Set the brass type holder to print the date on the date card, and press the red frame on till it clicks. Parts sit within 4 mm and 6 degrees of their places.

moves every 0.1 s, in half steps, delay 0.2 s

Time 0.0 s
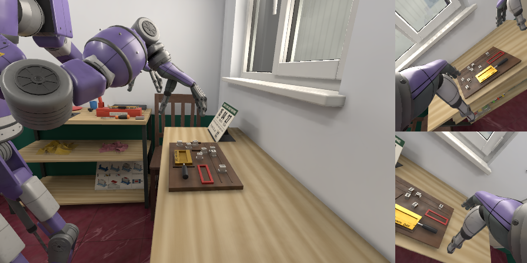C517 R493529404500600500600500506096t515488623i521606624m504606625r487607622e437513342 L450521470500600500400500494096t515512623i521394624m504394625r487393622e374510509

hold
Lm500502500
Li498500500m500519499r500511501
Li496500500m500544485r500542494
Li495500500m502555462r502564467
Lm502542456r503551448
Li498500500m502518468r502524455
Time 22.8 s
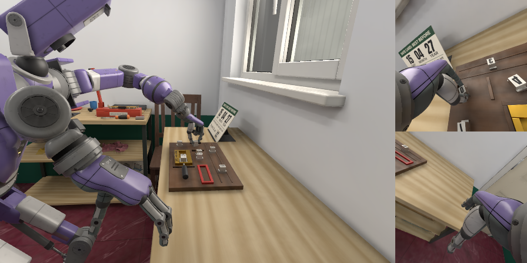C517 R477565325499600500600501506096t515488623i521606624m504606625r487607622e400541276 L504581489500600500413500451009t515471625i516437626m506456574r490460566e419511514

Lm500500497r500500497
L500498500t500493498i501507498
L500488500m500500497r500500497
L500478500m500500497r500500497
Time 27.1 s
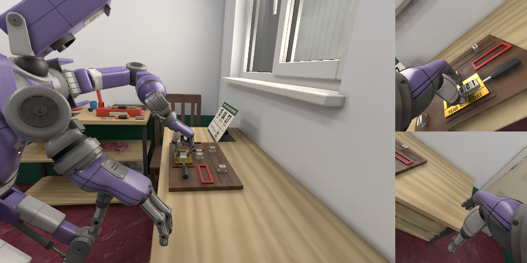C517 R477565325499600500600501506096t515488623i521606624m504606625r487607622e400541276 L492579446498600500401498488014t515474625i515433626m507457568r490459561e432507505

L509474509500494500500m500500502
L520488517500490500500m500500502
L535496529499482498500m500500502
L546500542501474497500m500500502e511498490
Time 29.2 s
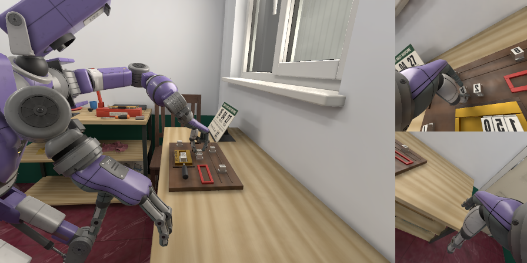C517 R477565325499600500600501506096t515488623i521606624m504606625r487607622e400541276 L508580460500600500409500458009t515471624i515435625m507457574r490459565e436508502

Lt501495499i501505499r500500499
L500498500t501493498i501507498m500500497r500500497
L500490500
L500478500m500500497r500500497
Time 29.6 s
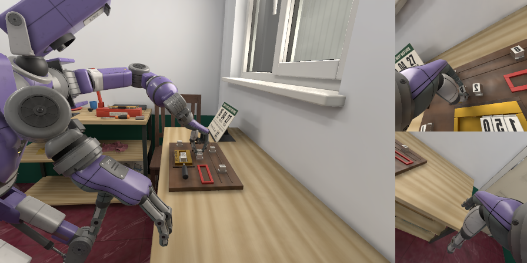C517 R477565325499600500600501506096t515488623i521606624m504606625r487607622e400541276 L508581460500600500409500458007t515469624i516437625m507457573r490459565e436509502

L498468501m500500497r500500497
L498462501499502498500m500500497
L499462498499512498500m500500497r500500497e487478506
L496470497500524500500
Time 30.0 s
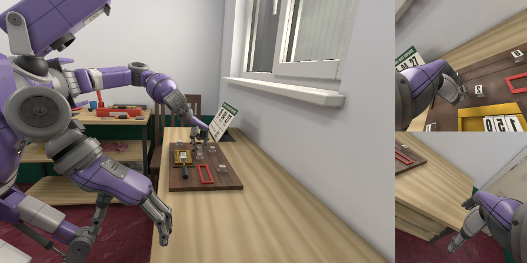C517 R477565325499600500600501506096t515488623i521606624m504606625r487607622e400541276 L508575460500600500409500459007t515469624i515437625m507456569r490459561e434506503

L494480496500540500500m500500497r500499498
L489492496500556500500
L488498495500570500500
L486500494500578500500e463508528
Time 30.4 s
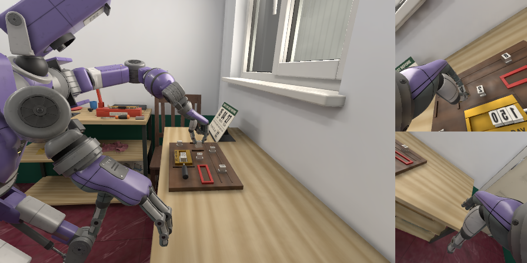C517 R477565325499600500600501506096t515488623i521606624m504606625r487607622e400541276 L507570459500600500401500485007t515469624i515437625m507456566r490458558e429505507

L486502494500584500500e473506518
L487500496500582500500e481504512
Re499498498 L488500495500580500500
L488498495500580500500
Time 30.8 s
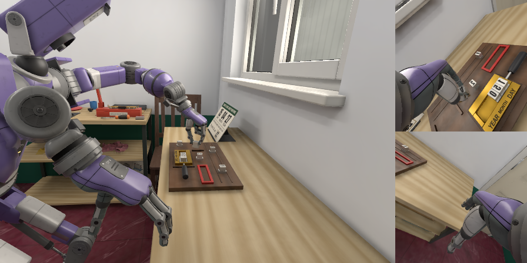C517 R477565325499600500600501506096t515488623i521606624m504606625r487607622e400542276 L504571458500600500409500541007t515469624i515437625m507456565r490458558e423506511

L487500493500580500500
L486504494500584500500
L485500492500588500500
L485500492500588500500
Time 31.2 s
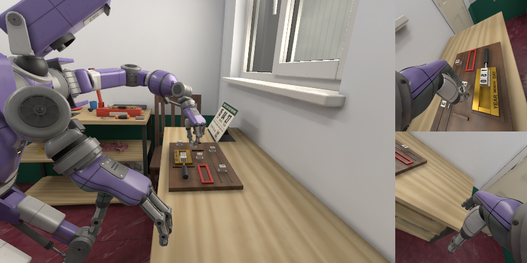C517 R477565325499600500600501506096t515488623i521606624m504606625r487607622e400541276 L501570457500600501446499584007t515469624i515437625m507456565r490458558e426511511

L485500492500586500500
L485500492500588500500e554508455
L486500494500586500500e555502450
L487500493500586500500e554500444
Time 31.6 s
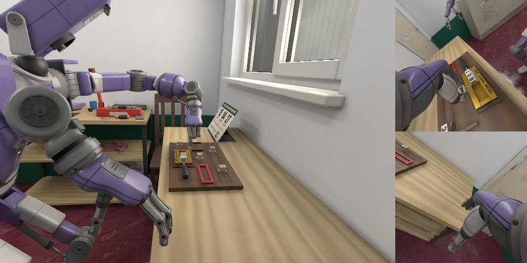C517 R477565325499600500600501506096t515488623i521606624m504606625r487607622e400541276 L498570455500600500507500600007t515469624i515437625m507456565r490458558e435515504

L486500494502586499500
L486500494503586501500
L486502494503586501500
L487502493502584499500e537496448
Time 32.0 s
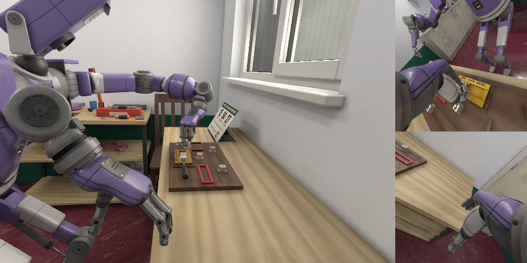C517 R477565325499600500600501506096t515488623i521606624m504606625r487607622e399541276 L495570454500600499564500577007t515469624i515437625m507456565r490458558e445516492

L487502493502578499500e526492458
L488498495502570499500e520490465
L491498496502554499500e516492474
L494500496501540502500
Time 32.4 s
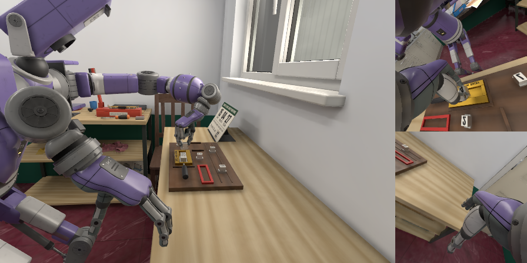C517 R477565325499600500600501506096t515488623i521606624m504606625r487607622e400541276 L492570452501600500595500531007t515469624i515437625m507456565r490458558e451515483

L496508500501522502500
L500516500
L500524500
L500526500
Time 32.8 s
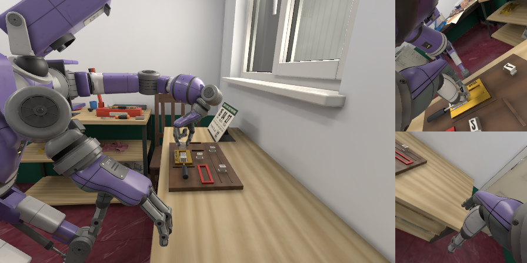C517 R477565325499600500600501506096t515488623i521606624m504606625r487607622e400541276 L491572452500600500599500512007t515469624i515437625m507456565r490458558e452515481

L500518500
L500508500
Lt499494498m500499499r500499499
hold
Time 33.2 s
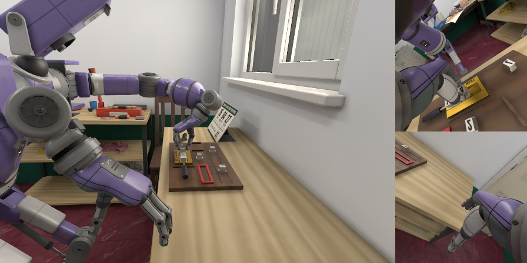C517 R477565325499600500600501506096t515488623i521606624m504606625r487607622e400541276 L491576452500600500599500512007t515469624i515437625m507456565r490458558e452517481

hold
L501500497
L502502495
L501506493498500501500
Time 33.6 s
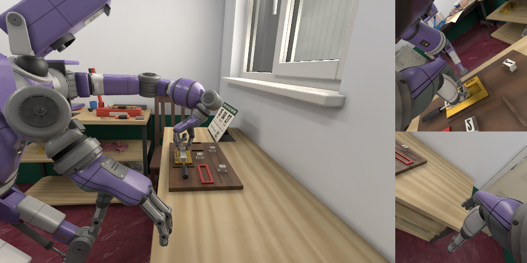C517 R477565325499600500600501506096t515488623i521606624m504606625r487607622e400541276 L491576452500600500599500512007t514469624i515437625m507455564r490457557e452517481

L502508495
L500510496t502494499
L501510497
L501512497
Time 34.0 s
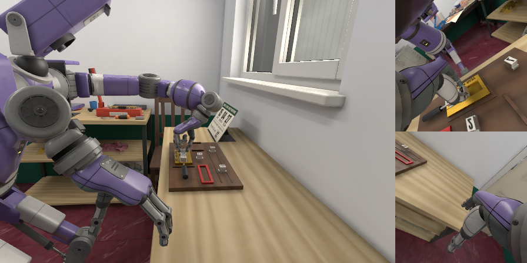C517 R477565325499600500600501506096t515488623i521606624m504606625r487607622e400541276 L492577450499600499599501512007t514469624i515437625m507455564r490457557e453518480

L501510497t501495499
Lt500498499i500503499
L500500500t499500500i500499500
Lt500501500
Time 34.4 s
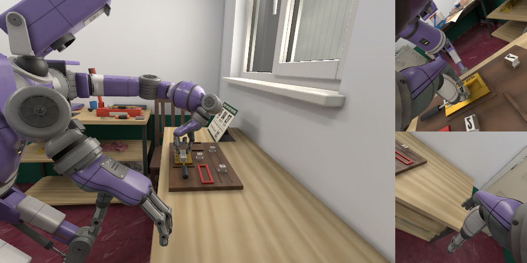C517 R477565325499600500600501506096t515488623i521606624m504606625r487607622e400541276 L492579450499600499599501512008t515469624i515437625m507455564r490457557e453519479

Lt500502500i500498500
Lt500502500i500498500
Lt500502500
Lt500502500m500501503r500501503
L500488500t500502500i500499500m500501506r500501505
L500472500t500502500m499500506r500501505
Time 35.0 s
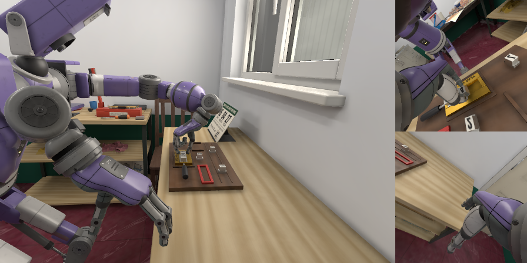C517 R477565325499600500600501506096t515488623i521606624m504606625r487607622e400541276 L492579450500600499599501512012t515472624i515433625m507456565r490458558e453519479

L502472499500492500500m499500503r500501505e499482503
L503484501500480500500m500500502r500501504e500486504
L507494501501462502500m500500502r500501503
L512498501500444500500m500500502
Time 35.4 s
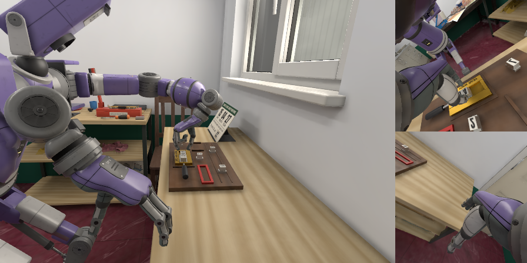C517 R477565325499600500600501506096t515488623i521606624m504606625r487607622e400541276 L492574450500600499598500519014t515474624i515432625m506456570r490459564e453516480

L513502500500428500500m500500502
L515502499500418500500m500500502
L516500501500412500500m500500502e466496553
L516498501499408498500
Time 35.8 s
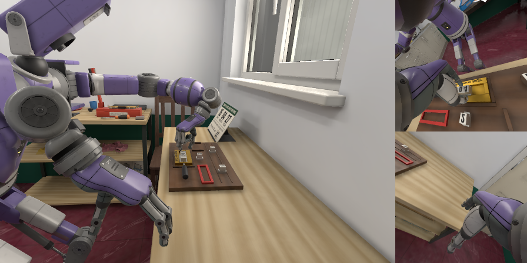C517 R477565325499600500600501506096t515488623i521606624m504606625r487607622e400541276 L495574450500600500578500562014t515474624i515432625m506457573r490460566e449518486

L516498501499408498500
L518500500499408498500
L518500500499408498500e448492557
L518498500499408498500e449482550
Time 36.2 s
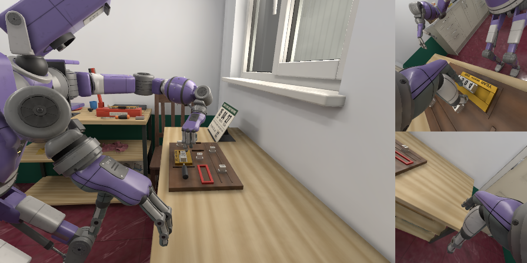C517 R477565325499600500600501506096t515488623i521606624m504606625r487607622e399541276 L498574450500600500523500597014t515474624i515432625m506457574r490460566e440517499

L516498501499408498500e455474540
L517498498499408498500
L515500499498416501500
L515498499497422499500
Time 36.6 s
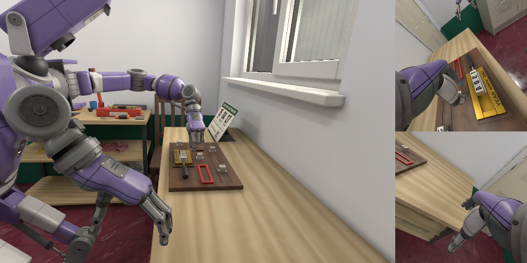C517 R477565325499600500600501506096t515488623i521606624m504606625r487607622e400541276 L502574450500600501458499591014t515474624i515432625m506457574r490460566e431513507

L513498498500426500500
L511500499500426500500
L513500498500426500500e507498496
L515498499499428498500e514514493
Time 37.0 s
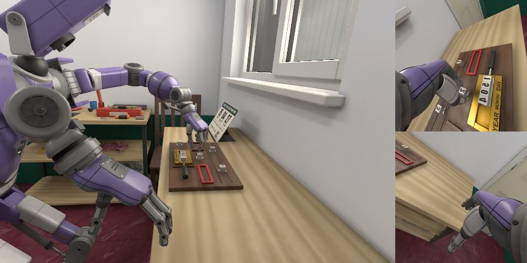C517 R477565325499600500600501506096t515488623i521606624m504606625r487607622e400541276 L505574450500600501417500555014t515474624i515432625m506457574r490460566e428506508

L516498501499430498500
L513498500499442498500
L509500500500458500500
L504500500500476500500
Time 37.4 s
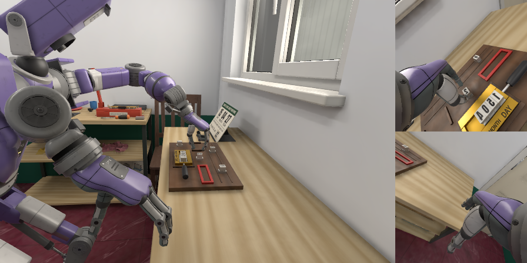C517 R477565325499600500600501506096t515488623i521606624m504606625r487607622e400541276 L508574450501600500401501511014t515474624i515432625m506457574r490460566e432508506

L503500501500490500500
L500500500
hold
hold
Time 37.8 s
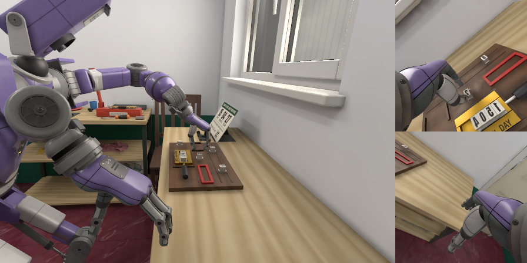C517 R477565325499600500600501506096t515488623i521606624m504606625r487607622e400541276 L508574450501600500400501499014t515474624i515432625m506457574r490460566e433508504

L500508500
L502520499
L502528499
L502530499
L500524500t501498500i500502500
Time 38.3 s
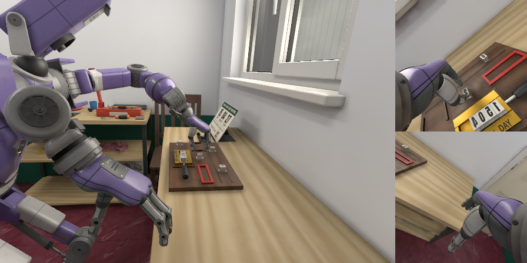C517 R477565325499600500600501506096t515488623i521606624m504606625r487607622e400541276 L509577450500600500400500500014t515474624i515432625m506457574r490460566e434510504

L500516500t501500500i499500500
L500508500t500499500i500501500
Lt500494499i500505499m500500498r500500498e503492496
Lt500501500i500499500m500500501r500500501
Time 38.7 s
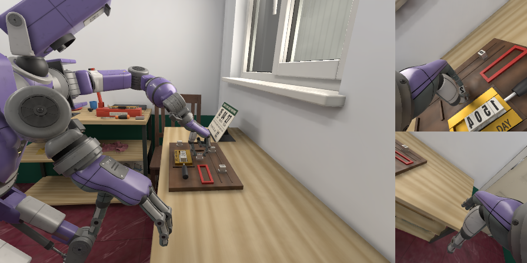C517 R477565325499600500600501506096t515488623i521606624m504606625r487607622e400541276 L509581450500600500400500500013t515473624i515433625m506457574r490460566e435512504

Lt500497499i500504499m499500500r500500499
Lt501495499i501506499m500500497r500500497
Lm500500497r500500497
Lt500495499m500500497r500500497
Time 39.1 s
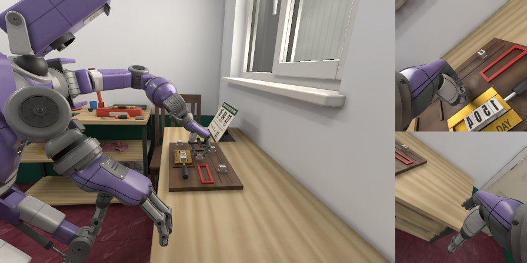C517 R477565325499600500600501506096t515488623i521606624m504606625r487607622e399541276 L509581450500600500400500499008t515470623i515436625m506457573r490460564e435511503

Lm500500497r500500497
L500492500t500495499i500505499m500500497
L500482500m500500497r500500497
L500470500m500500497r500499498
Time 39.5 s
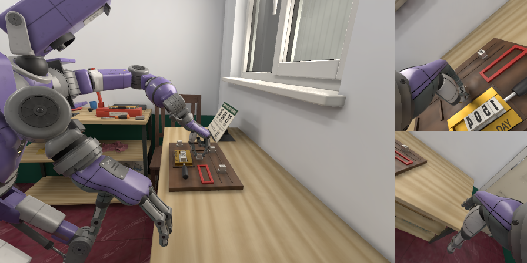C517 R477565325499600500600501506096t515488623i521606624m504606625r487607622e399541276 L509580450500600500400500500007t515469624i516437625m506457568r490460560e435510503

L498464501
L493462504501498502500
L483466506500496500500t500494499i501506499m500499498r500499499
L466476513500494500500
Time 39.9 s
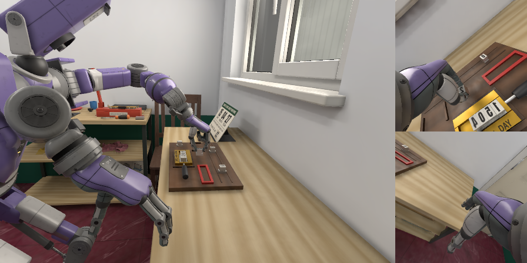C517 R477565325499600500600501506096t515488623i521606624m504606625r487607622e399541276 L508573450500600500400500499007t515469624i515437625m506457566r490459558e433508504

L451490518500492500500
L444498522500490500500
L442502523501488502500e459500530
L451500518501490502500e468496521
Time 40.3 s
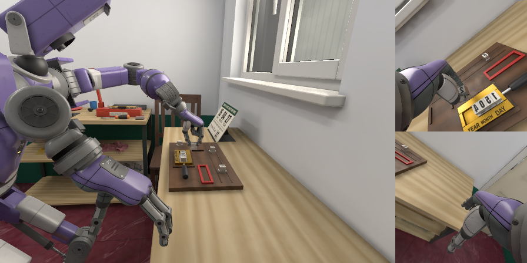C517 R477565325499600500600501506096t515488623i521606624m504606625r487607622e399541276 L499570453501600500400501493008t515469624i515437625m506456564r490458558e427507509

L463500512501494502500
L479508506500496500500
L493518504
L498524501
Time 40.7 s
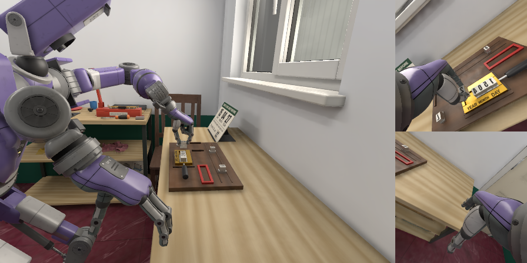C517 R477565325499600500600501506096t515488623i521606624m504606625r487607622e400541276 L491571456501600500401501488008t515469624i515437625m506456564r490458558e421508513

L500526500
L500518500
hold
hold
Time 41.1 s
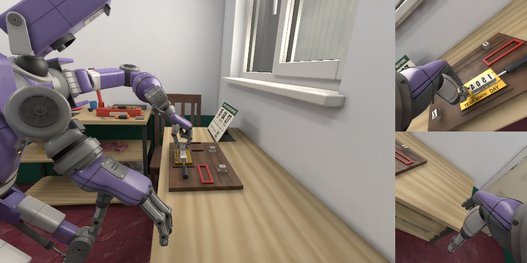C517 R477565325499600500600501506096t515488623i521606624m504606625r487607622e400541276 L491576456500600500401500488008t515469624i515437625m506456564r490458558e422510513

hold
L501502497499500498500
L501502493498498496500
L501506493498498496500
L500508496
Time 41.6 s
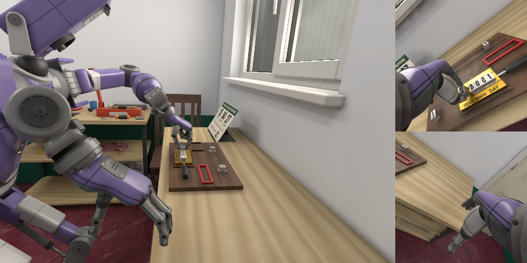C517 R477565325499600500600501506096t515488623i521606624m504606625r487607622e400541276 L491576456502600500401502487008t515469624i515437625m506456564r490458558e422510513

L501510497
L501510497
L501510497
L499510498t501494499
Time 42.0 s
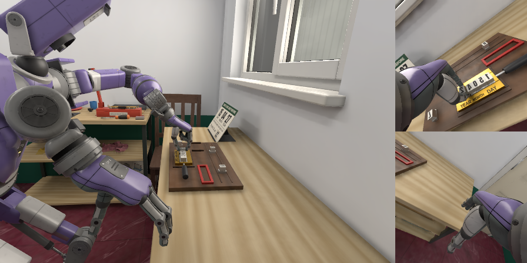C517 R477565325499600500600501506096t515488623i521606624m504606625r487607622e400541276 L491578455502600499401502487008t515469624i515437625m506456564r490458558e423511512

L499506498t500497499i500503499
Lt500501500i500499500
L500500500
Lt500502500i500498500
Lt500502500i500498500
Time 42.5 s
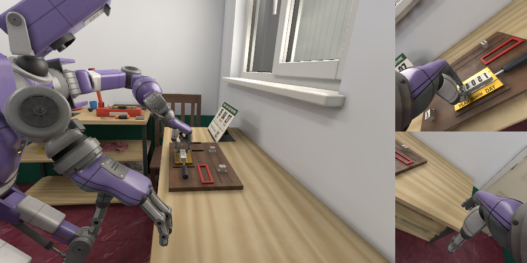C517 R477565325499600500600501506096t515488623i521606624m504606625r487607622e400541276 L491579454502600499401502487010t515471624i515436626m506456564r490458558e423512512

Lt500503500i500497500
L500498500m500501503r500501503
L500488500m500502504r500501505
L500472500m500501507r500501506
L499472503500508500500r500501505
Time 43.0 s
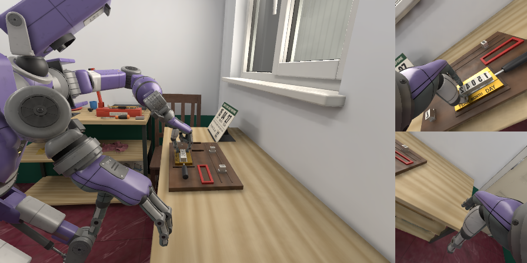C517 R477565325499600500600501506096t515488623i521606624m504606625r487607622e400541276 L491578454502600499401502487013t515473624i515433626m506457566r490459560e423511512

L499486507500520500500m500500504e479492513
L498496514500538500500m500500502r500500502e465498520
Re499498498 L496500520501554502500m500500502r500500501e454500523
L495500525501564502500e453504522
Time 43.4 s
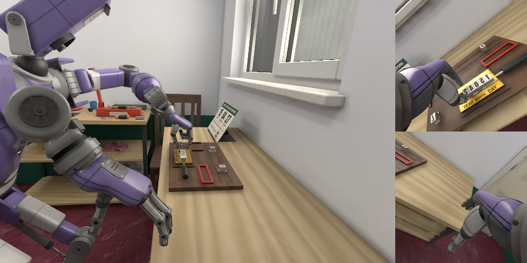C517 R477565325499600500600500506096t515488623i521606624m504606625r487607622e399541276 L491574456502600499400502501013t515474624i515432626m507457572r490460565e419510515

Re499498498 L496500527500568500500m500499502e460502518
L496498527500572500500
L496500527500570500500
L497498526500568500500
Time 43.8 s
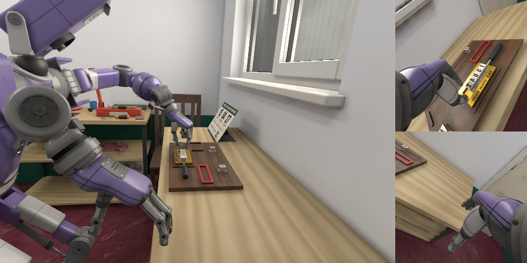C517 R477565325499600500600501506096t515488623i521606624m504606625r487607622e399541276 L490575461501600499412501547014t515474624i515432626m507457574r490460566e411510518

L496500524500572500500
L493500526500580500500
L494500528500586500500
L495498530500590500500
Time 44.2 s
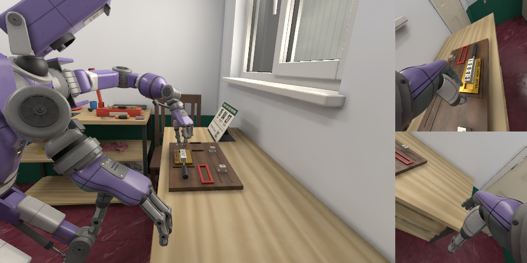C517 R477565325499600500600501506096t515488623i521606624m504606625r487607622e399541276 L489574467500600499447501585014t515474624i515432626m507457574r490460566e412513518

L495498530500594500500
L494500532502594499500e564502463
L492500533502594499500e566496458
L494498532503594501500
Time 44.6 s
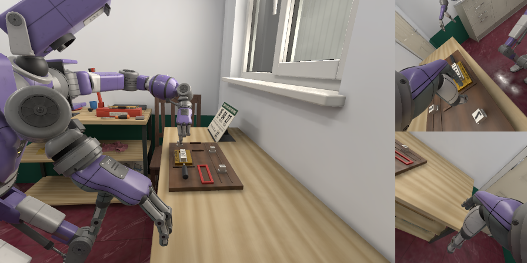C517 R477565325499600500600501506096t515488623i521606624m504606625r487607622e400541276 L488574473500600499509501600014t515474624i515432626m507457574r490460566e423515512

L494500532503592501500
L494500532504592500500
L494500532504590498500e543494461
L495500530504580500500e533492468
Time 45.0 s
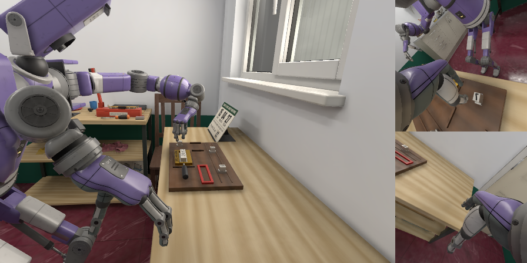C517 R477565325499600500600501506096t515488623i521606624m504606625r487607622e400541276 L486574480500600499569501572014t515474624i515432626m507457574r490460566e435516503

L495498525503566501500e522492478
L496500520503548501500e511490486
L497500513502532499500e504492494
Le502500499
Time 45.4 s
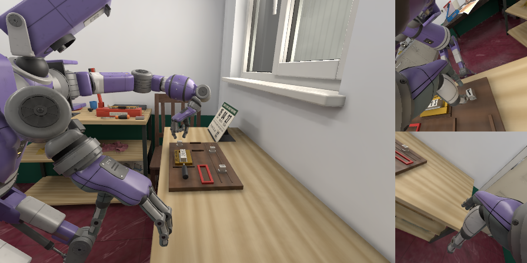C517 R477565325499600500600501506096t515488623i521606624m504606625r487607622e400541276 L485574485500600499595501533014t515474624i515432626m507457574r490460566e440514499

hold
L501500502503500501500
hold
L500500500
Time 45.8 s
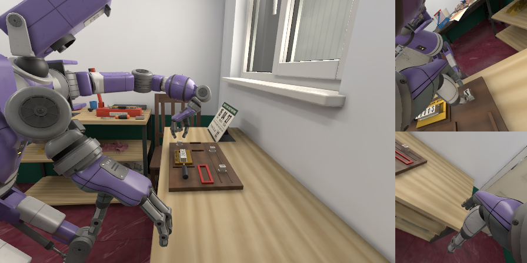C517 R477565325499600500600501506096t515488623i521606624m504606625r487607622e400541276 L485574486500600500596500526014t515474624i515432626m507457574r490460566e440514498

L500504500
L501514502
L503524501
L503530501
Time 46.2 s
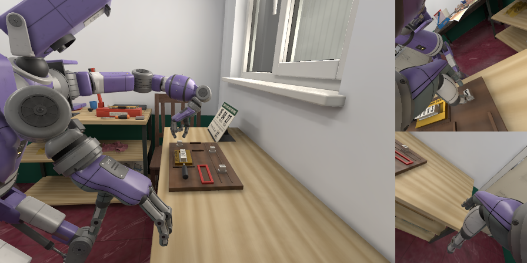C517 R477565325499600500600501506096t515488623i521606624m504606625r487607622e400541276 L485575486500600500596500526014t515474624i515432626m507457574r490460566e441515498

L502526499i500502499
L500518500t500495499i500506498m500500499r500500499
L500512500t500497500i499504500m499500500r500500501
Lt500497501
